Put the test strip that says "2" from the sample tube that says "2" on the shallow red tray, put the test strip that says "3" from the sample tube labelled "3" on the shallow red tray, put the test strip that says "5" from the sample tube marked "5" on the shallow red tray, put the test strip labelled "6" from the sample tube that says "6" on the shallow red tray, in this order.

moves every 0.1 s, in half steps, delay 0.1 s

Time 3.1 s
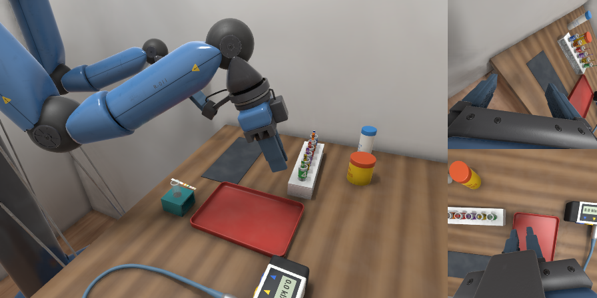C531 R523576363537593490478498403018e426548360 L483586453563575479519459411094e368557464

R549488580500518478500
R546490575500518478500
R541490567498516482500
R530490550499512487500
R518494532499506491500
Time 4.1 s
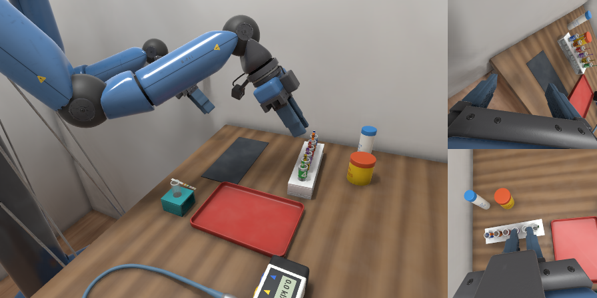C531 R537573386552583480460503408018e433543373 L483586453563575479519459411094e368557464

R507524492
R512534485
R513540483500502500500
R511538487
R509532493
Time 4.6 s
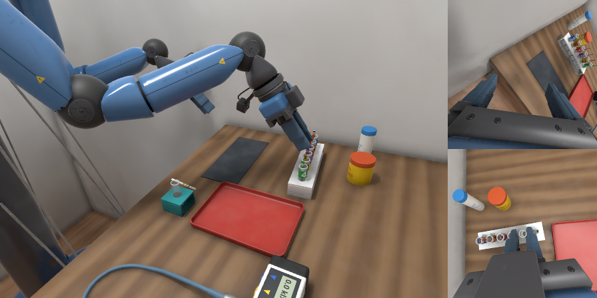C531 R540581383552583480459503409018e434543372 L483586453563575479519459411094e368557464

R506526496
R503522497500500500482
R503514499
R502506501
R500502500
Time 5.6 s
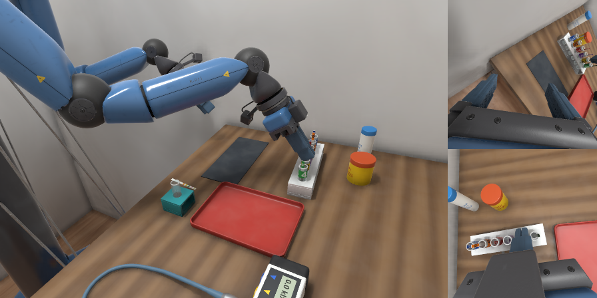C531 R541587382552583480459503409000e434543371 L483586453563575479519459411094e368557464

R500482500
R500460500
R500436500
R498422499
R492414488495500502500
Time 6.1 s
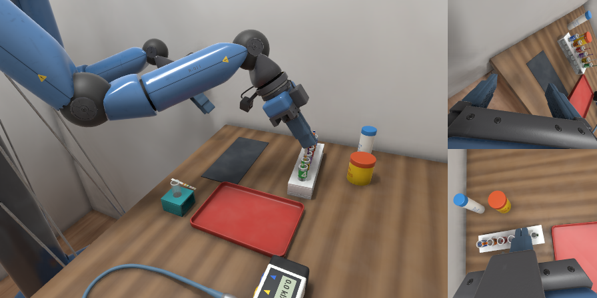C531 R541576382552583480459503409000e435542371 L483586453563575479519459411094e368557464

R482420474488502508500
R464450448487504512500
R446482422487506512500
R436506410485506511500
R437522412485504511500
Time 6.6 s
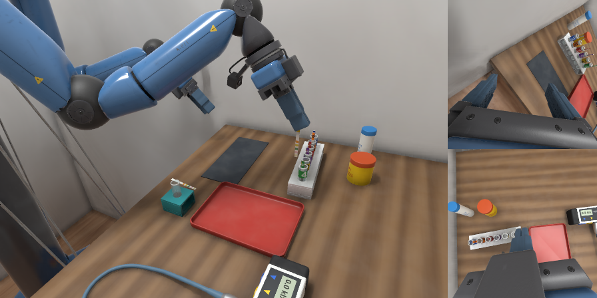C531 R532563369545584470457491410000e435543369 L483586453563575479519459411094e368557464

R445546424485504511500
R454568436485504511500
R461578445485504511500
R468576454486504510500
R476558467489504507500
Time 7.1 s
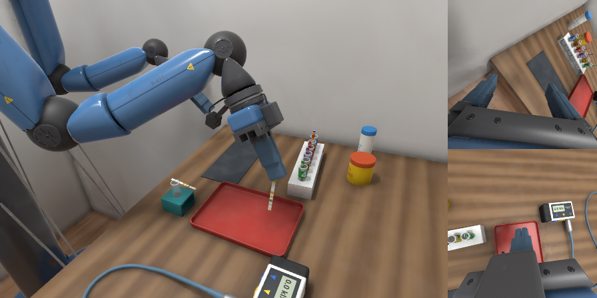C531 R519579350535583457456474414000e423550363 L483586453563575479519459411094e368557464

R482538478494502504500
R491518490
hold
hold
hold
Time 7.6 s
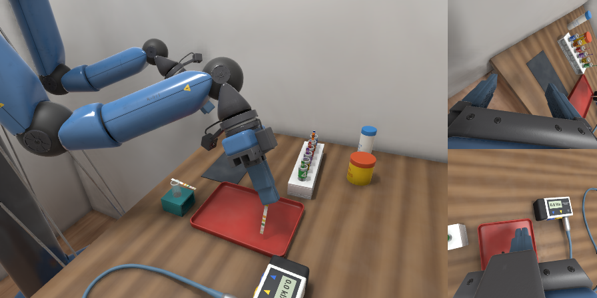C531 R516586346532582453456469416000e419551362 L483586453563575479519459411094e368557464

hold
R504508506
R507520515
R509530522
R511534528
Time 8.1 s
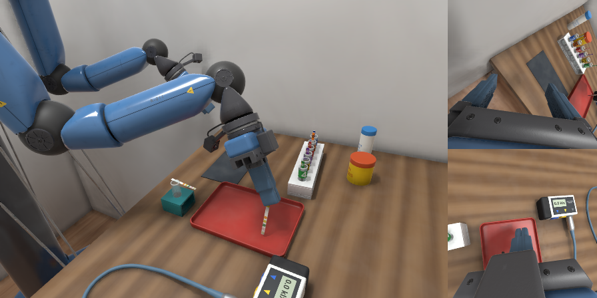C531 R517589348532582453456469416000e420551362 L483586453563575479519459411094e368557464

R514536531
R512536530
R508530524500500500500
R509520516500500500518
R507512511
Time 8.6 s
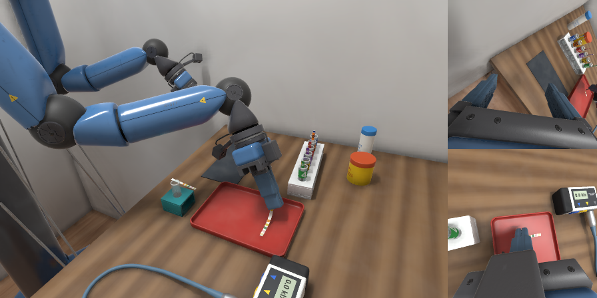C531 R520598356532582453455469416000e423550365 L483586453563575479519459411094e368557464

R503506508
R500502504
hold
hold
hold
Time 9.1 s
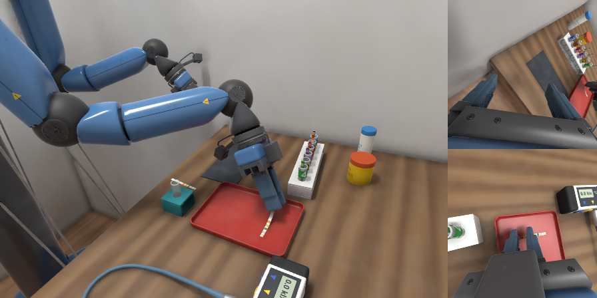C531 R520599357532582453456469416018e424549366 L483586453563575479519459411094e368557464

hold
hold
hold
hold
hold
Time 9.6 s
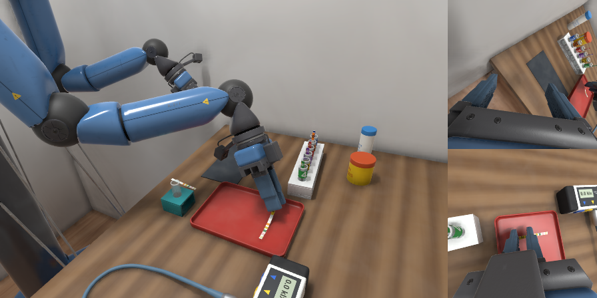C531 R520599357532582453456469416018e424549366 L483586453563575479519459411094e368557464

hold
hold
hold
hold
hold
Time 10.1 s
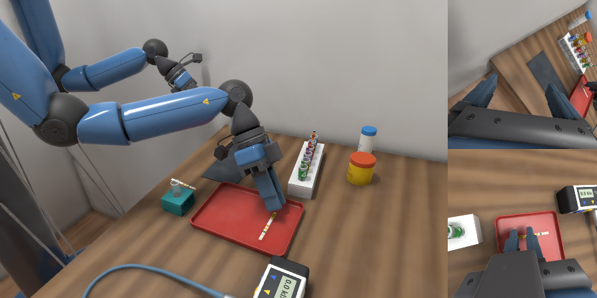C531 R520599357532582453456469416018e424549366 L483586453563575479519459411094e368557464

R508488512502492501500
R514472525506484500500
R512446524508476501500
R510428519510470502500
R511428521511466500500
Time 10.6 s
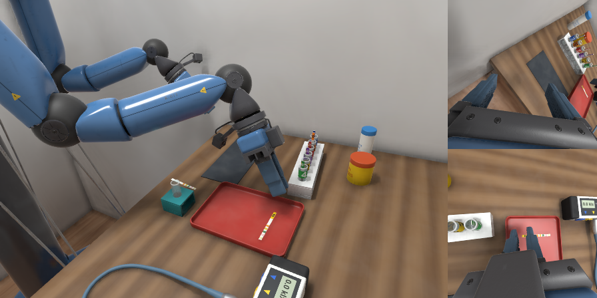C531 R523590361537585462469473409018e423549366 L483586453563575479519459411094e368557464

R517438528511466500500
R528456540512466502500
R537474555512466502500
R545492568510466502500
R548500576511466500500
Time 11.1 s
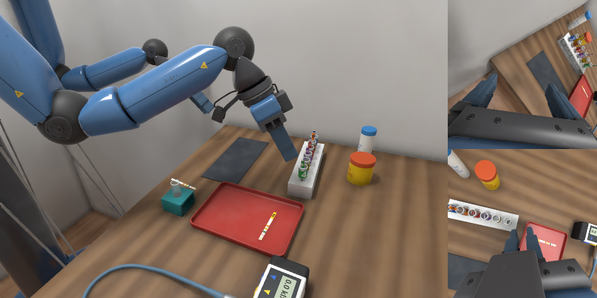C531 R530578373545588486501483401018e427548365 L483586453563575479519459411094e368557464

R548500578513466500500
R548500576513466500500
R548500576513466500500
R548502578513466500500
R548500578511466500500
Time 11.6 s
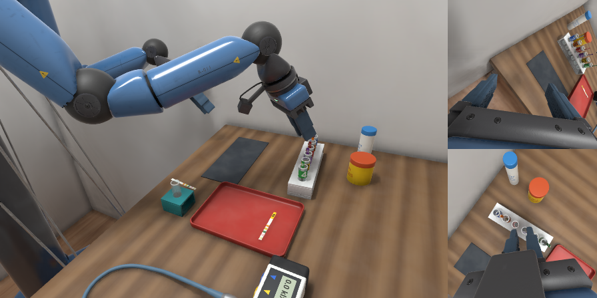C531 R543578395545589510533494406018e439540369 L483586453563575479519459411094e368557464

R545500573511468500500
R534500558510476502500
R522500538506484500500
R512500519503492499500
hold
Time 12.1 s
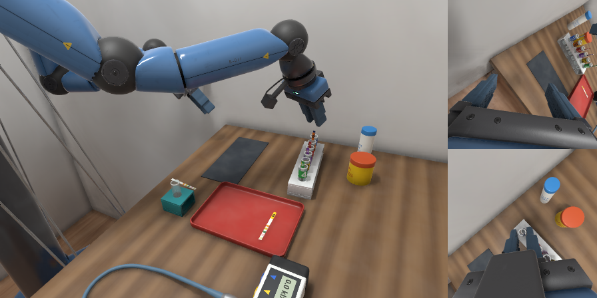C531 R553579410540588527554501416018e451529374 L483586453563575479519459411094e368557464

hold
hold
R502516501
R503532503
R505534504500498500500
R505530504500498500482
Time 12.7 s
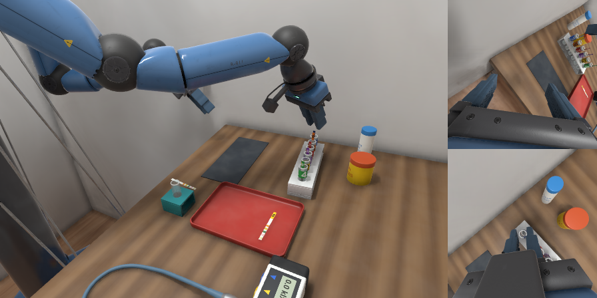C531 R553582411540587527554501416018e453528374 L483586453563575479519459411094e368557464

R504518501
R500508500
hold
hold
hold
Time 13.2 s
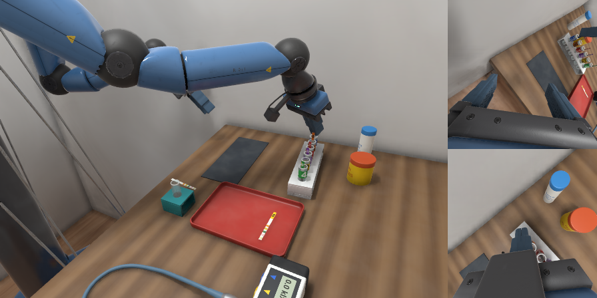C531 R554587411540587528555501416000e454526375 L483586453563575479519459411094e368557464

hold
hold
R500482500
R498460499
R496438499
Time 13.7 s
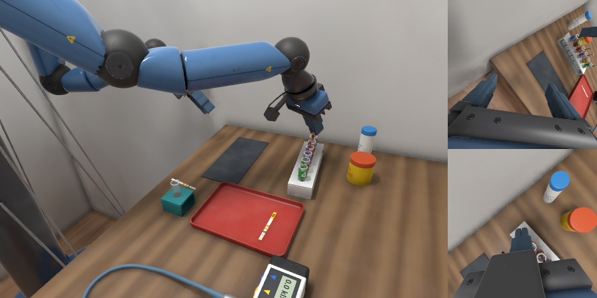C531 R554585411540587528555501416000e454526375 L483586453563575479519459411094e368557464

R495424496500502500500
R493420489497512501500
R486430480493522502500
R469450458489528500500
R452474435489532500500
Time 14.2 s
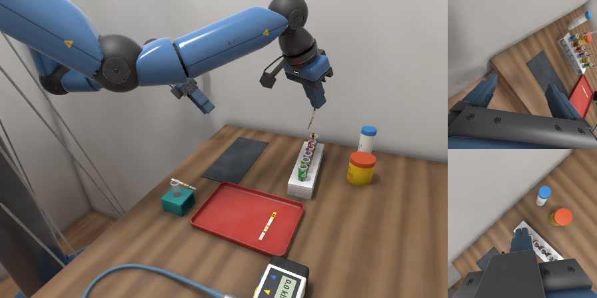C531 R552566409542588522547500412000e451528375 L483586453563575479519459411094e368557464

R442490422489534500500
R436498414487534500500
R435502411487534500500
R434502413489534500500
R434502413489536500500
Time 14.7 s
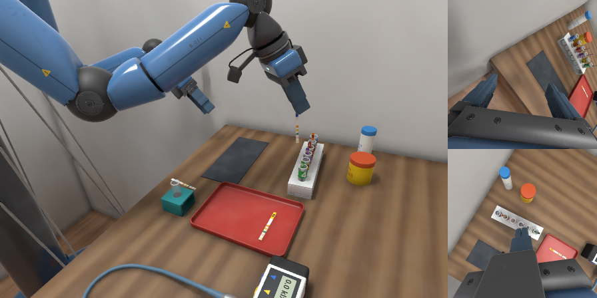C531 R536562388546589499518489402000e438541370 L483586453563575479519459411094e368557464

R434504413487536501500
R437514418487534501500
R441526424487534500500
R449546432487536500500
R455566443487534500500
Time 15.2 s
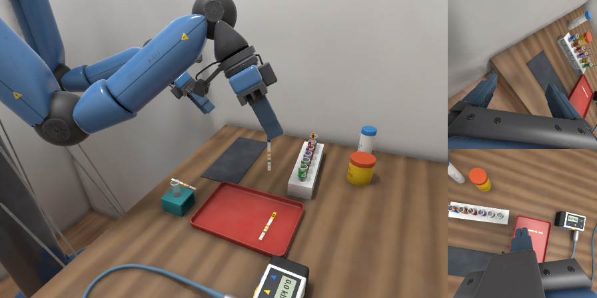C531 R519565365542587475485479403000e424549365 L483586453563575479519459411094e368557464

R461576451489532500500
R465572457489530500500
R472556466491524501500
R482536480496516500500
R491518490
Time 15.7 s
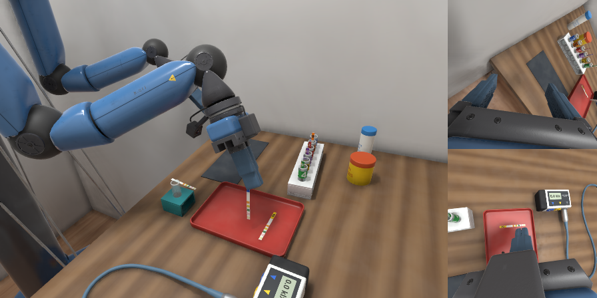C531 R509583352532584455458470414000e414553362 L483586453563575479519459411094e368557464

hold
hold
hold
R505510508
R510520514
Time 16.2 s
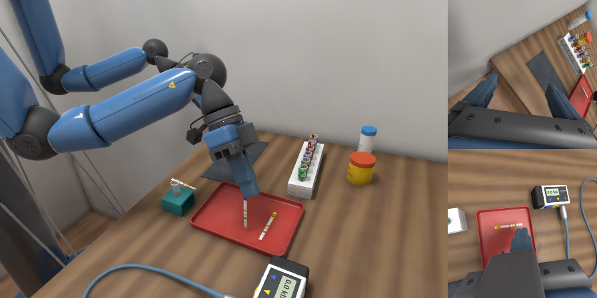C531 R507585350531583454456470416000e413553362 L483586453563575479519459411094e368557464

R516528521498500499500
R519534524
R521538525
R518536526
R514530520
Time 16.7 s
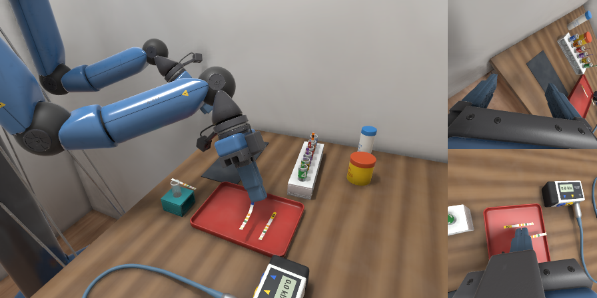C531 R512593356531583453455469416000e417552364 L483586453563575479519459411094e368557464

R511520515502500501518
R507512511
R505506508
hold
hold
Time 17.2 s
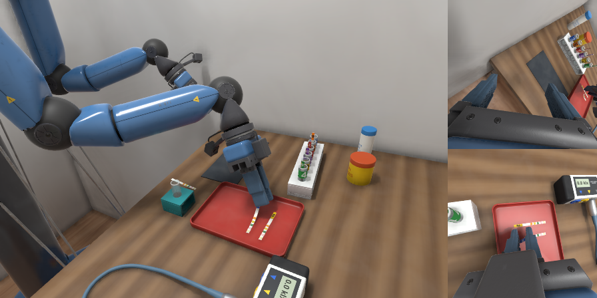C531 R515599360530583453456469416018e420551366 L483586453563575479519459411094e368557464

hold
hold
hold
R507486511503498497500
R512468524507498494500
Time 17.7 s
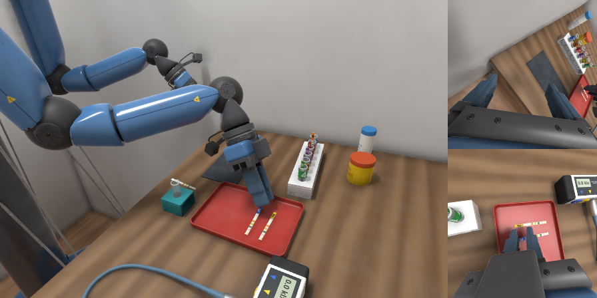C531 R515599360530583454456469416018e420551366 L483586453563575479519459411094e368557464

R512440524507498492500
R514418520512496490500
R530422533516496487500
R550438549516496487500
R567464566516496487500
